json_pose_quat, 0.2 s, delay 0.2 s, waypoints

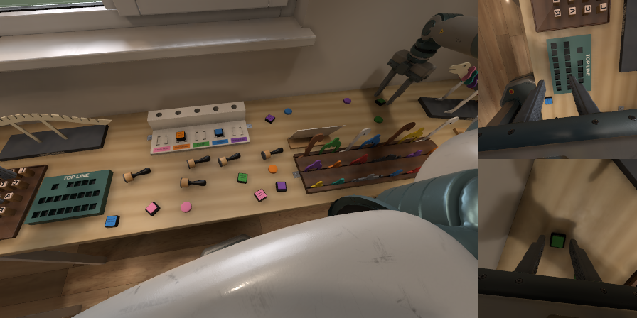R 488 -824 29, 0 0 -100, -99 -10 0, 50. L 442 399 187, 0 0 -100, 98 -17 0, 50. Base. Camera 118 -25 548, 49 -19 -85, -35 -94 0
{"right": {"position": [0.488, -0.824, 0.029], "rotation": [0.001, 0.743, -0.670, 0.002], "gripper": 0.050}, "left": {"position": [0.442, 0.399, 0.187], "rotation": [0.002, 0.766, 0.643, -0.002], "gripper": 0.050}, "base": [0.000, 0.000, 0.000]}

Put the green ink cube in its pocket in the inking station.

{"right": {"position": [0.487, -0.824, 0.018], "rotation": [0.001, 0.743, -0.669, 0.002]}, "left": {"position": [0.442, 0.400, 0.187], "rotation": [0.002, 0.770, 0.638, 0.001]}}
